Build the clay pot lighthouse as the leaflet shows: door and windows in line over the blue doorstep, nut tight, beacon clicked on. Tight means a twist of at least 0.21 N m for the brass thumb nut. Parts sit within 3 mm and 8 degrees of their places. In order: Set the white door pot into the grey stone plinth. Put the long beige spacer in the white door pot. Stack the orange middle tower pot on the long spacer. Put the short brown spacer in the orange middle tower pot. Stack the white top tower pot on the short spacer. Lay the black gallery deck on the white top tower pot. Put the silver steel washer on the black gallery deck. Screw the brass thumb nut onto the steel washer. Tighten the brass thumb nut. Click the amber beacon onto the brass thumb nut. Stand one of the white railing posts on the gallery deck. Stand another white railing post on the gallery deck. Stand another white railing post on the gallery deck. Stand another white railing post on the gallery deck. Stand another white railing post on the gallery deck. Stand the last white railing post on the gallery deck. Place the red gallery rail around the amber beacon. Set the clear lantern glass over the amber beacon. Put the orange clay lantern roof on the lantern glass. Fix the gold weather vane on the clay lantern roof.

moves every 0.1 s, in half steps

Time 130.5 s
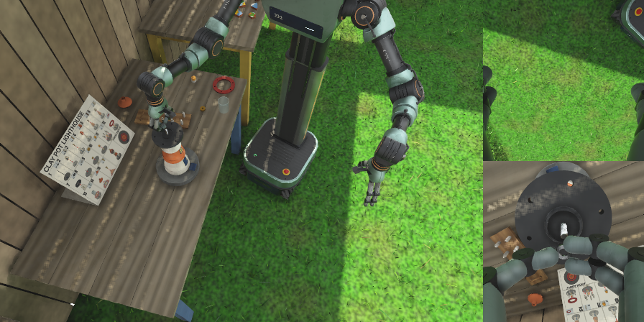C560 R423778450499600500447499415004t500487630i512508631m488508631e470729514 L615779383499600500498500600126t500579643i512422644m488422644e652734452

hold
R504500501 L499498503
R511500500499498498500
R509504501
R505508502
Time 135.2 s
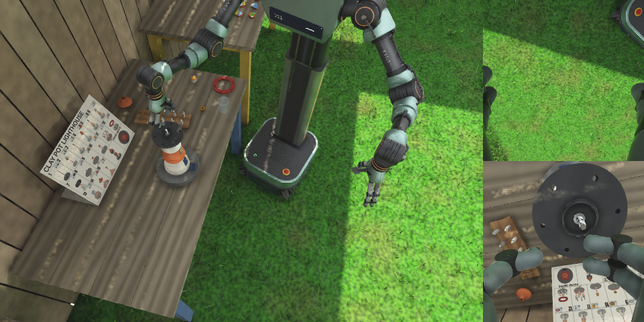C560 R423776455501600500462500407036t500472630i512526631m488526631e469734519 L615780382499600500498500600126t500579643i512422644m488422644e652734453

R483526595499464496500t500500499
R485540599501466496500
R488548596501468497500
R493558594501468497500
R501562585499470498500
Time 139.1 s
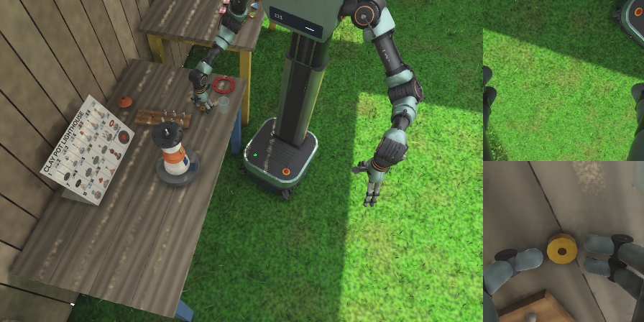C560 R450861537500600500582500442037t500472629i512526631m488526631e495762590 L615779383499600500498500600126t500579643i512422644m488422644e652734452

hold
hold
hold
Rt500505500i500496500m500496500
Ri500495500m500495500
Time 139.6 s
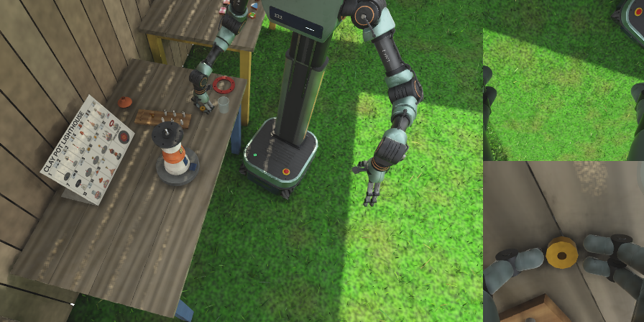C560 R451862537500600500582500442036t500473629i512526631m488526631e495762589 L615779383499600500498500600126t500579643i512422644m488422644e652734452

Rt500505500i500495500m500495500
Rt500503500i500495500m500495500
Ri500495500m500495500
Rt500502500i500495500m500495500
Rt500498500i500495500m500495500
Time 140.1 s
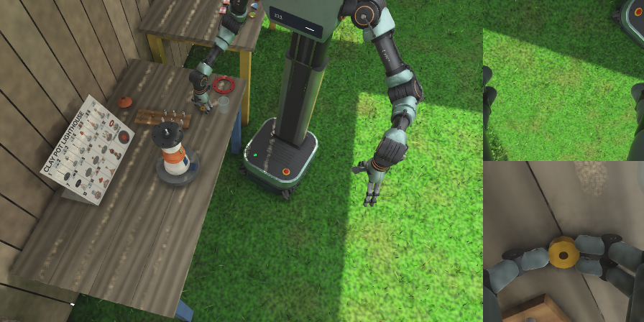C560 R450862537500600500582500442023t500478630i512518631m488518631e495762589 L615779383499600500498500600126t500579643i512422644m488422644e652734452

Ri500495500m500501500
Rt500502499i500499499m500499499
Rt500506497i500499498m500497498
Rt500508497i500498498m500495498
R500484500t500505498m500496498
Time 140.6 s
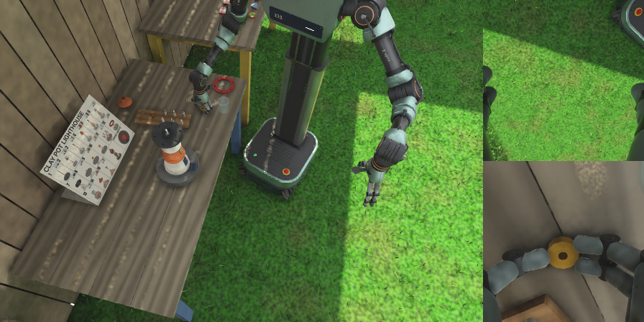C560 R451862537500600500582500442021t500479629i512517630m488518630e495762589 L615779383499600500498500600126t500579643i512422644m488422644e652734452

R500470500
R499468503i500496498
R501476502t500505498i500495498m500494498
R501486502
Rt500506498
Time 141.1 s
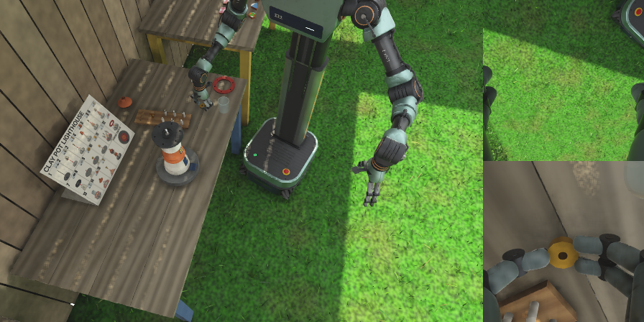C560 R450856537500600500582500442021t500479629i512517631m488517631e495761593 L615779383499600500498500600126t500579643i512422644m488422644e652734452

Rt500507498i500494498
Rt500507497i500494497m500493497
R500496500t500508497i500493497
R496484489500496500500
R491470476500492500500
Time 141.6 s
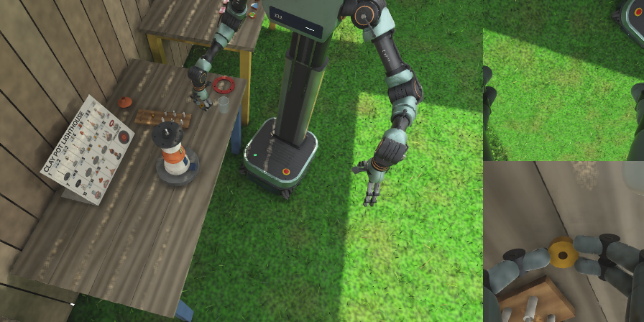C560 R450854535500600500583500444021t500479629i512517631m488517631e494761592 L615779383499600500498500600126t500579643i512422644m488422644e652734452

R484450455500486500500
R479434442500480500500
R476424432500476500500
R476422432500474500500
R473418431500472500500
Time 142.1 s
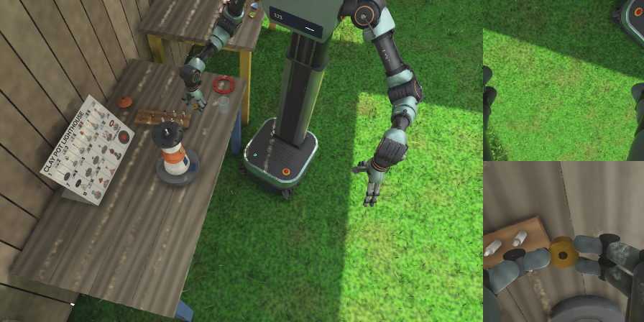C560 R444838521500600500591500459021t500479629i512517631m488518631e489762584 L615779383499600500498500600126t500579643i512422644m488422644e652734452

R473418431500472500500
R471418432500472500500
R470418434502470499500
R471418436502470499500
R469416437500470500500
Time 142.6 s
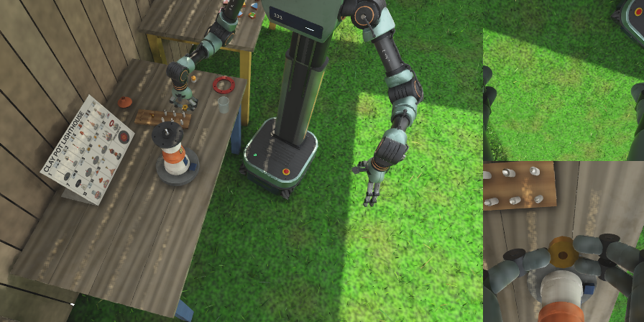C560 R435813500500600500599500489021t500479629i512517631m488518631e481761567 L615779383499600500498500600126t500579643i512422644m488422644e652734452

R470420439500470500500
R470416434500470500500
R472420434500472500500t500505498i500495497m500494497
R473422431498472501500
R479424425498472501500
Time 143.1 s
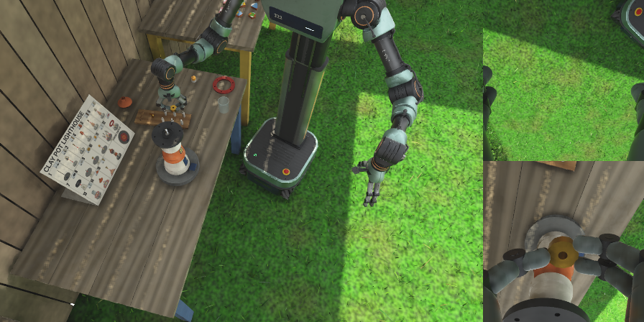C560 R427794484500600500599500514021t500479630i512517631m488517631e473753547 L615779383499600500498500600126t500579643i512422644m488422644e652734452

R485428423500474500500
R489432417500474500500
R494438413498474501500
R498446411498474501500
R499456415501476502500i500494497m500493497
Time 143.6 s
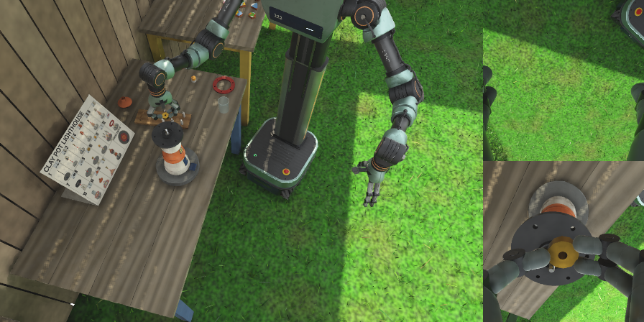C560 R424777460501600500593500538021t500479630i512516631m488517631e470738523 L615779382499600500498500600126t500579643i512422644m488422644e652734452

R502476429501476502500i500495497m500494497
R504496452498478501500t500506497i500494497m500493497
R503512478498486501500t500507497m500493496
R499516496i500493497m500492496
R499512504t500505498i500495498m500494497
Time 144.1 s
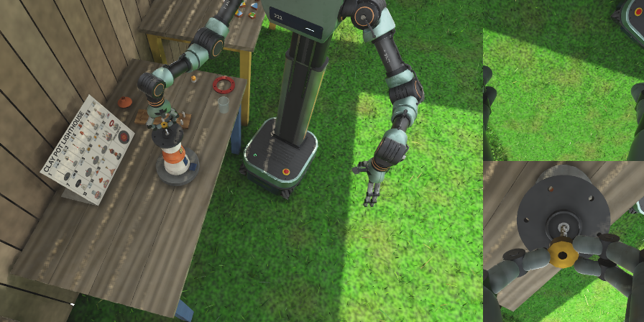C560 R424777448500600500586500552021t500479630i512516631m488517631e471728513 L615779382499600500498500600126t500579643i512422644m488422644e652734453

hold
hold
hold
R499500503
R499504504
R500508506
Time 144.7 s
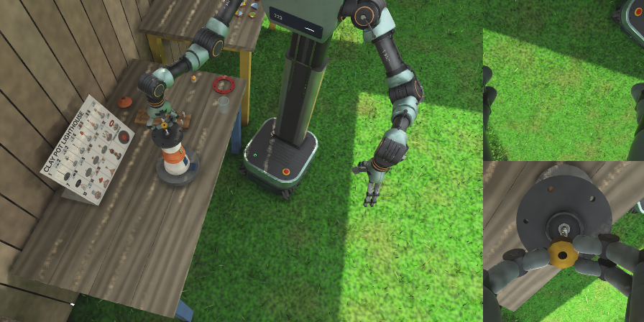C560 R424778448500600500586500551021t500479630i512516631m488517631e471729513 L615779382499600500498500600126t500579643i512422644m488422644e652734452

R500510506
R499510504
R499508504
R499508504
R501510504
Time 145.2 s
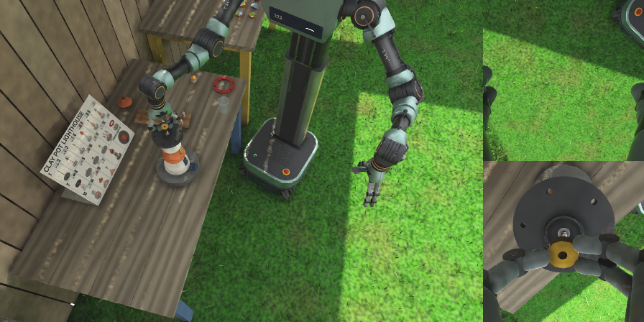C560 R424781449500600500586500551021t500479630i512516631m488517631e471729514 L615779382499600500498500600126t500579643i512422644m488422644e652734452

R501510504i500495497
R499494503
hold
hold
hold
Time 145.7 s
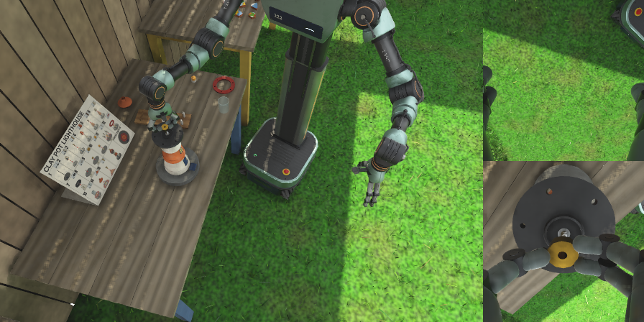C560 R424781449500600500586500551021t500479630i512516631m488517631e471729513 L615779382499600500498500600126t500579643i512422644m488422644e652734452

hold
hold
R501500504
R501504504
R501508504
R501510504
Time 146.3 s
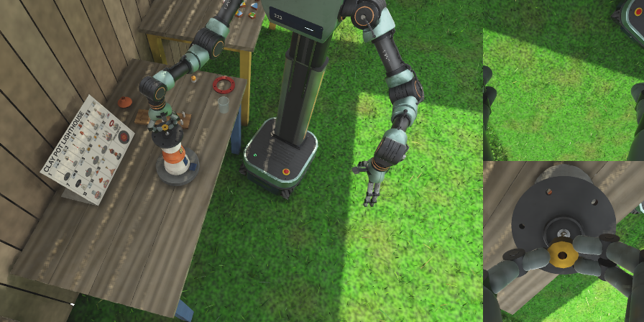C560 R424782449500600500586500551021t500479630i512516631m488517631e471729514 L615779382499600500498500600126t500579643i512422644m488422644e652734452

R501510504
R499510504
R499510504
R499508504499500498500
R501508504
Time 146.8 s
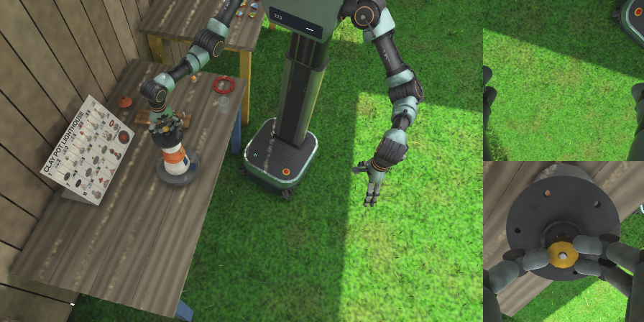C560 R424785449500600500586500551021t500479630i512516631m488517631e471730514 L615779382499600500498500600126t500579643i512422644m488422644e652734452

R499508504
R501510504
R501510504
R501508504
R499506504
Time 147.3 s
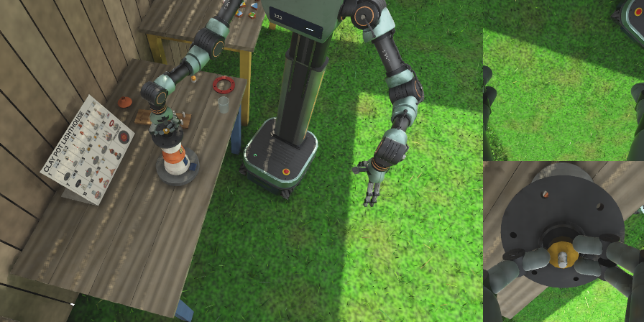C560 R424788449501600500586500551021t500479630i512516631m488517631e471730514 L615779382499600500498500600126t500579643i512422644m488422644e652734452

Ri500495498
Rt500507497m500493497
Ri500494498
Rt500508497
R501504504500520500500t500511495i500491496m500489495
R501504502500562500500t500515492i500488494m500486493
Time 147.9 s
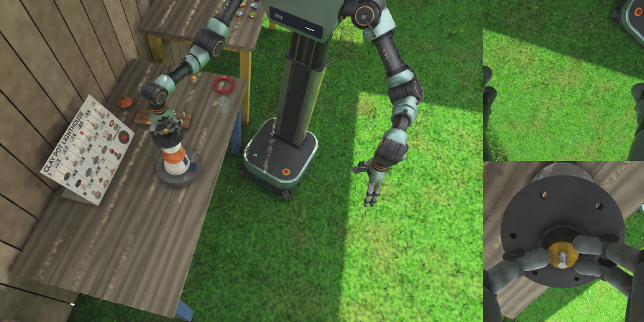C560 R424788449500600500588500547021t500479629i512516630m488517630e471730514 L615779383499600500498500600126t500579643i512422644m488422644e652734452

R501504502500594500500t500516492i500487494
R501504502500606500500i500487493m500485492
R501504502500610500500
R501504502500608500500
R501504502500608500500
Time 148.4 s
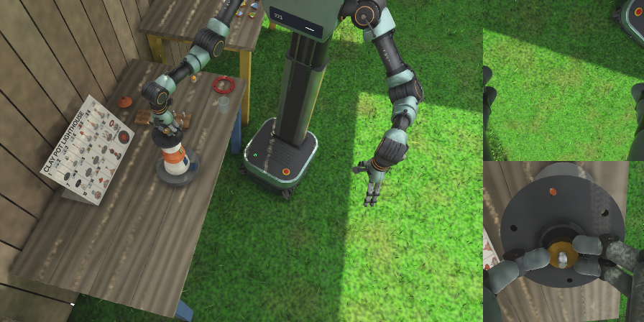C560 R424788449500600500590500456021t500479630i512516630m488517630e471730514 L615779383499600500498500600126t500579643i512422644m488422644e652734452

R501504502499610498500
R499504503499610498500
R499504503500610500500
R499504503500610500500
R499504504499608498500
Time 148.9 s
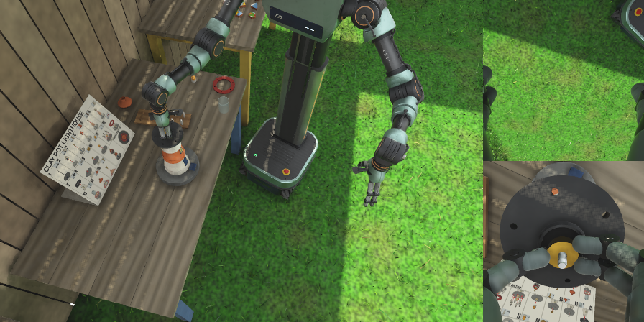C560 R424789448499600500511500401021t500479630i512516630m488517630e471729513 L615779383499600500498500600126t500579643i512422644m488422644e652734452

R499504504499612498500
R499504504500610500500
R501504504500608500500
R501504504500608500500
R501504504500608500500
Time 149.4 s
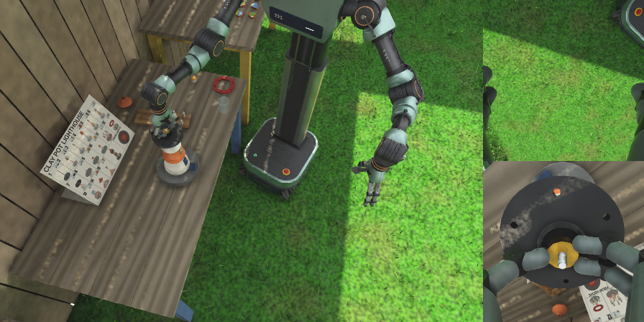C560 R424789448499600500428500431021t500479630i512516630m488517630e471729513 L615779383499600500498500600126t500579643i512422644m488422644e652734452

R501504504500610500500
R501504504498612501500
R501504504498610501500
R501504504499610498500
R501504504499612498500
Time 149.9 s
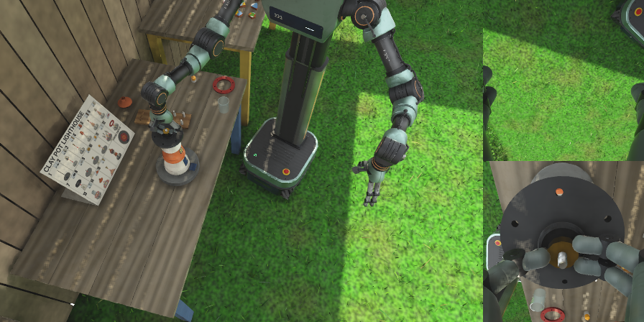C560 R424789449500600500406500533021t500479630i512516631m488517630e471729513 L615779383499600500498500600126t500579643i512422644m488422644e652734452

R501504504500610500500
R501504504500608500500
R501504504500610500500t500509496i500492497m500491496
R501504504500610500500t500501500i500499500m500499500
R503504503500610500500t500499500i500501500m500501500
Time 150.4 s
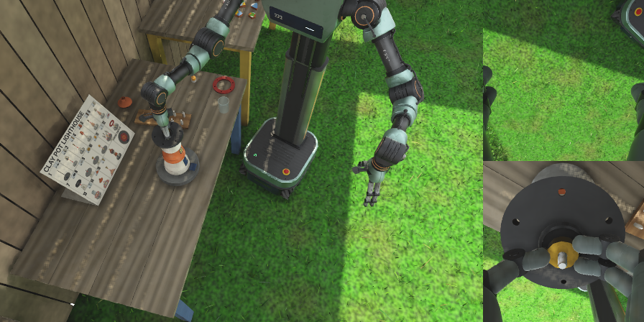C560 R424789449500600500478500598021t500479630i512516631m488517631e471729513 L615779383499600500498500600126t500579643i512422644m488422644e652734452

R503504503499610498500t500497500i500503500m500503500
R501504504499590498500t500496500i500504500m500504500
R501502504500546500500t500496500i500504500m500504500
R501498504500512500500t500498500
Ri500503500m500502500
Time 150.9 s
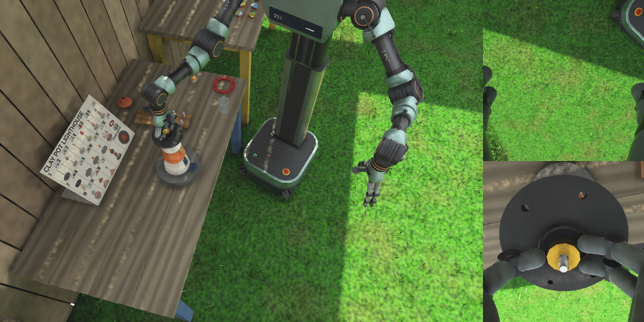C560 R424790449501600500538500592030t500474630i512521631m488522631e471730514 L615779382499600500498500600126t500579643i512422644m488422644e652734452

Rt500501500
hold
R499498504
R500498506t500501500
hold
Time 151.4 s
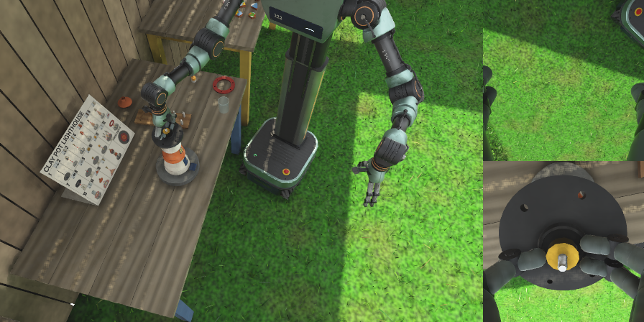C560 R424790449501600500538500592030t500476630i512523631m488523631e471730514 L615779382499600500498500600126t500579643i512422644m488422644e652734452

hold
hold
R499498504500454500500
R499498504501408502500
R499498503500392500500
R501498502500390500500
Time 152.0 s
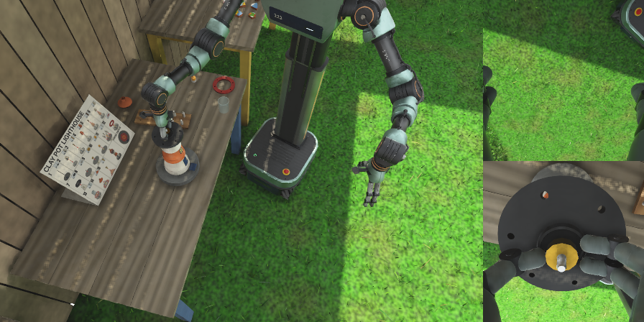C560 R424790449500600501486499599030t500476630i512523631m488523631e471729514 L615779382499600500498500600126t500579643i512422644m488422644e652734452

R499496504498388501500
R502498506500386500500
R499498504500390500500
R499498503500388500500
R499498503500388500500
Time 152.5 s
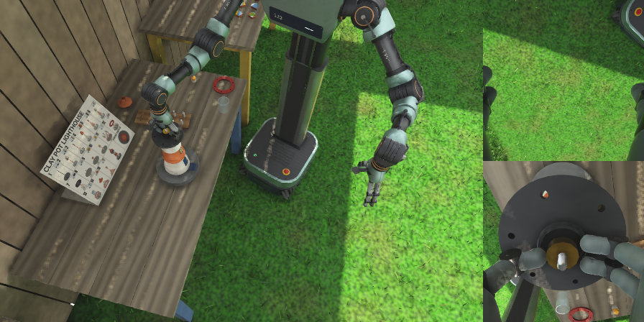C560 R424789449500600501407499538030t500476630i512523631m488523631e471730514 L615779382499600500498500600126t500579643i512422644m488422644e652734452

R501498502499388498500
R501498504499390498500
R499498504500388500500
R501498504500388500500
R501498504500388500500
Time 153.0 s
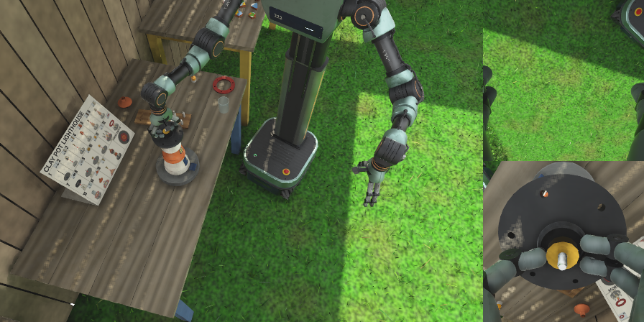C560 R424789449500600500421500439030t500476630i512523631m488523631e471729513 L615779382499600500498500600126t500579643i512422644m488422644e652734452

R501498504500390500500
R501498504500390500500
R501498504500390500500
R501498504500388500500
R501498504499388498500
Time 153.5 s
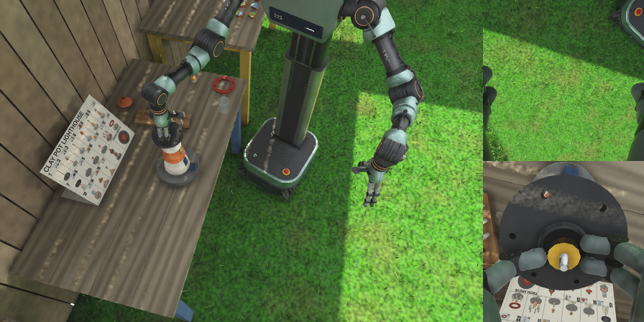C560 R424789449499600500513500401030t500476630i512523631m488523631e471730514 L615779382499600500498500600126t500579643i512422644m488422644e652734452

R501498504499390498500
R499498504500390500500
R499498504500388500500
R501498504500390500500
R501498504498390501500
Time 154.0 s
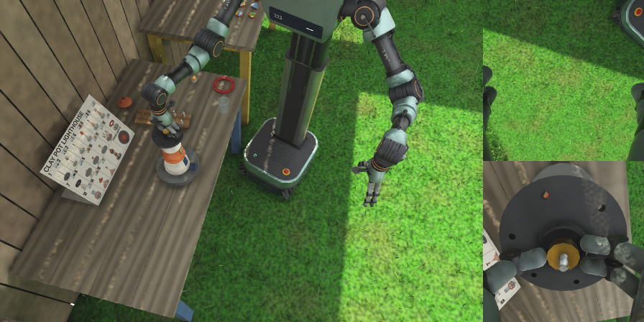C560 R424789449500600500588500452030t500476630i512523631m488523631e471729514 L615779382499600500498500600126t500579643i512422644m488422644e652734452

R501498504500390500500
R499498504500390500500t500504500i500495500m500496500
R499496504500388500500t500505500m500495500
R500498506500404500500t500500499i500495500m500495500
R501498504500480500500t500498500i500495500m500495500
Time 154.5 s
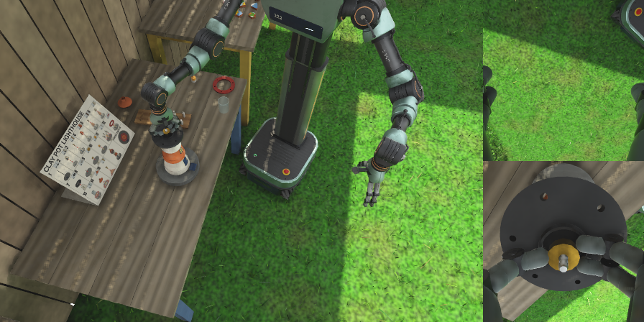C560 R424789449500600500587500550024t500478630i512519631m488520631e471730514 L615779382499600500498500600126t500579643i512422644m488422644e652734452

R503498503500564500500i500495500m500499500
R501498504498604501500t500499500i500495500
R501498502498612501500t500507497i500496497m500496497
R499498503500612500500t500513493i500493495m500491495
R498498501500610500500t500517491i500489493m500487493
